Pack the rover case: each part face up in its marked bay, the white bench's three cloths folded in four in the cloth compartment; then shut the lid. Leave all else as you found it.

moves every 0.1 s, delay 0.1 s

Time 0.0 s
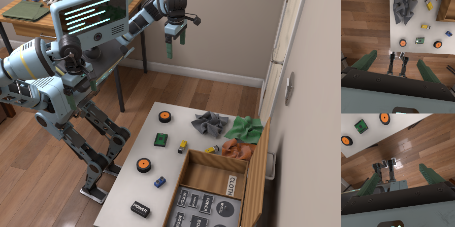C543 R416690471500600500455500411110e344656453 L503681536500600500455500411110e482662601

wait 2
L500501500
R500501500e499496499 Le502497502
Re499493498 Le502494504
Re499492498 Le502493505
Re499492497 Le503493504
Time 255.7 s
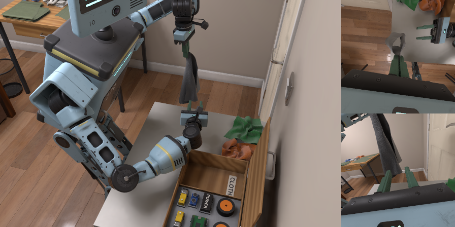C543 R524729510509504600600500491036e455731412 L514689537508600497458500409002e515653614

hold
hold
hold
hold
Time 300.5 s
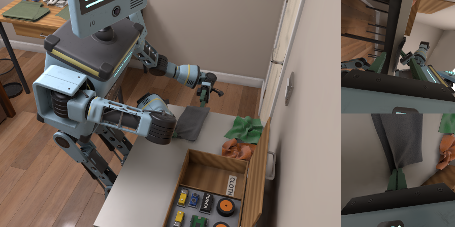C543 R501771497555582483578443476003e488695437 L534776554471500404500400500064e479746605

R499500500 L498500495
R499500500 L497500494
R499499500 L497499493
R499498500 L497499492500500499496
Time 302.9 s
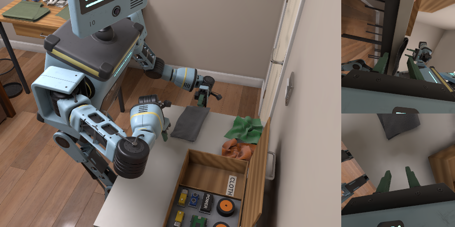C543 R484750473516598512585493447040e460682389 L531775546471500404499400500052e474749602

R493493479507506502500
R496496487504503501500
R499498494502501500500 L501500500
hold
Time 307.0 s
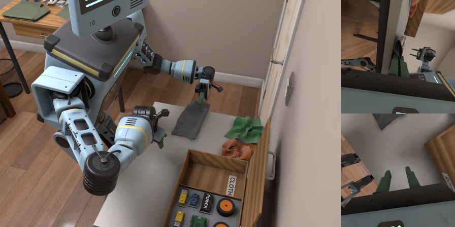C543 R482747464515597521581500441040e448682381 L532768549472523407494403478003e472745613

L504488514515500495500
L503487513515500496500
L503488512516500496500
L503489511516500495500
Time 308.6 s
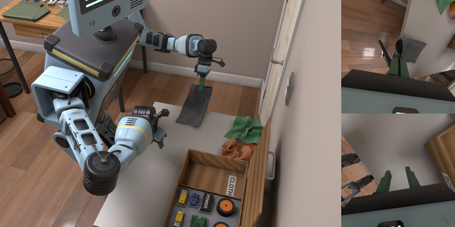C543 R482747464515597521581500441040e448682381 L533752556490594469473467410003e490724625

L497497489515500495500e523488489
L496498488515500496500e524490485
L496498488515500496500e524491481
L495500486516500496500e524493477
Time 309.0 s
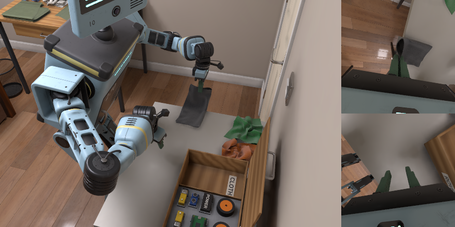C543 R482747464515597521581500441040e448682381 L532751551497600492471491405003e500720619

L495501484516500496500e524492473
L494503482515500496500e525490471
L494505480515500496500e528482471
L494507480514500496500e527478470
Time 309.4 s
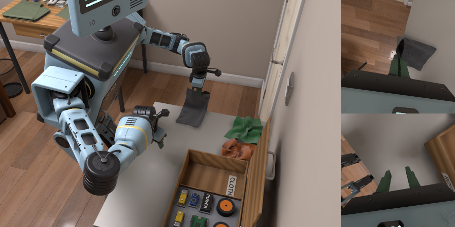C543 R482747464515597521581500441040e448682381 L529752544504599515471516406003e512714606

L495508481512500496500e523480470
L494512482511500497500e517486469
L494514483509500498500e513492469
L494514483508500498500e510494470
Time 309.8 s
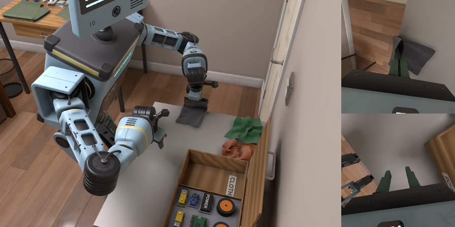C543 R482747464515597521581500441040e448682381 L527756536510594534473535410003e520708592

L494516483507500498500e508496471
L496516485505500498500e506495474
L496517488504500499500e504496478
L497512491503500499500e503496483
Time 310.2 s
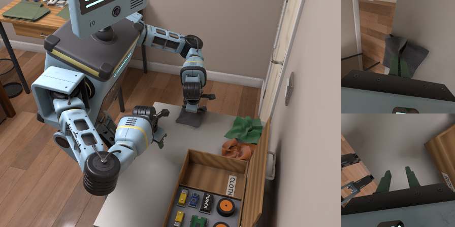C543 R482747464515597521581500441040e448682381 L525763529512589543474545414003e522706581

L498508494e502496489
L499504497e502495495
Le502494497
hold
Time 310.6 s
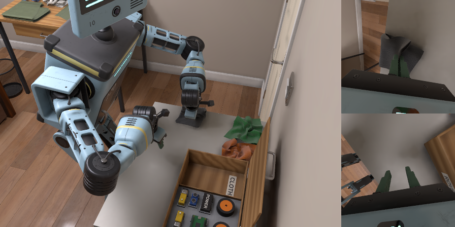C543 R482747464515597521581500441040e448682381 L524766527513588545475547415003e523704578

L500500500
hold
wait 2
L499501499e501497497
L498502497501500500500e502494495
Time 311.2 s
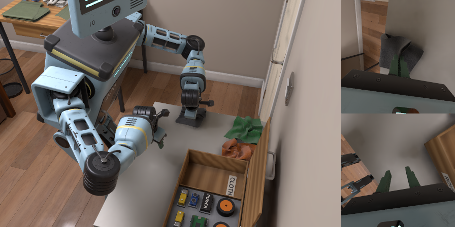C543 R482747464515597521581500441040e448682381 L524766527513589545475546415003e523703578

L495502496e502495493
L493503495e502496492
L493505494e501497491
L493505494e501497491
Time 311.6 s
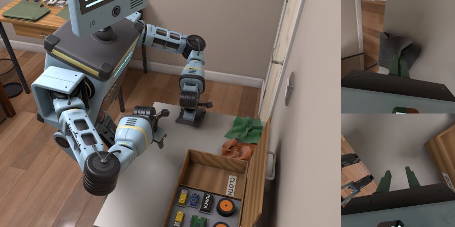C543 R482747464515597521581500441040e448682381 L522768525513588545475547416003e524701574

L493506494500501500500e501498491
L493506495e500498491
L496504497e501496493
L498503498e501494495
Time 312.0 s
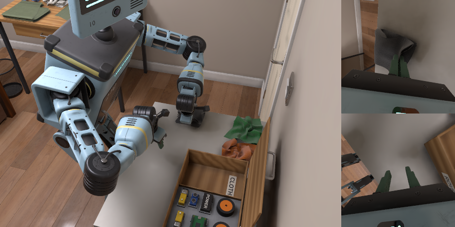C543 R482747464516597521581500441040e448682381 L519770523514588545474547416003e524700570

Le501494496
hold
Le501496498
L500500500
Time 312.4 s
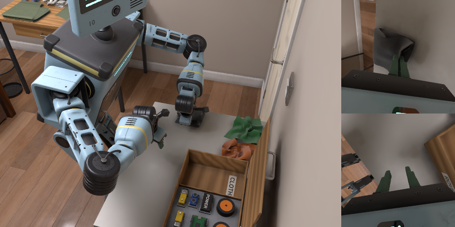C543 R482747464515597521581500441040e448682381 L518771522514588545474547416003e525697569

hold
hold
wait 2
L500501500
hold
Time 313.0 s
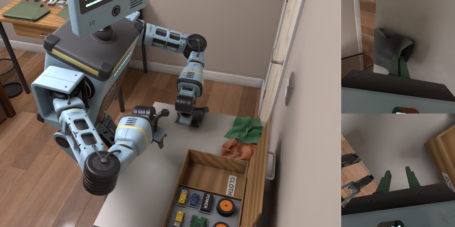C543 R482747464515597521581500441040e448681381 L518771522514588545474547416003e525697569

L500502500
L500503500500499499500
L500503500
L500503499
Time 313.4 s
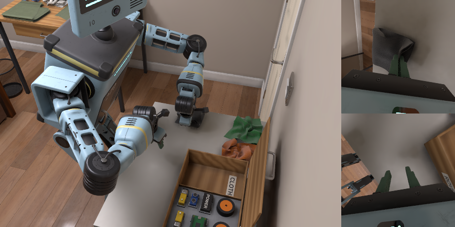C543 R482747464515597521581500441040e448681381 L518772522514588545475548416003e525698569

L500504499
L500499500
hold
hold
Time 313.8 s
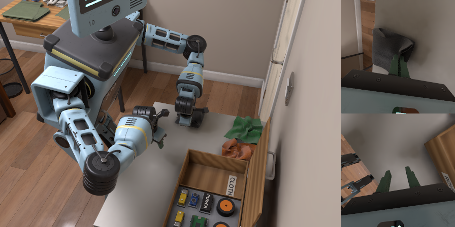C543 R482747464515597521581500441040e448682381 L518772522514588545475547416003e525698569

hold
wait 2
L500500501
L500500503
L501501506
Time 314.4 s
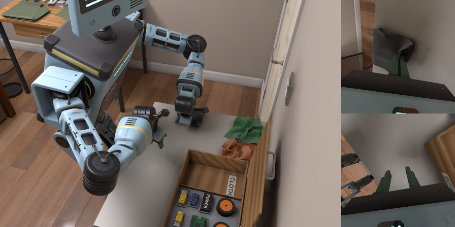C543 R482747464515597521581500441040e448681381 L518772523514588545475547416003e525698569

L502501508
L503500508
L503500509
L503501510
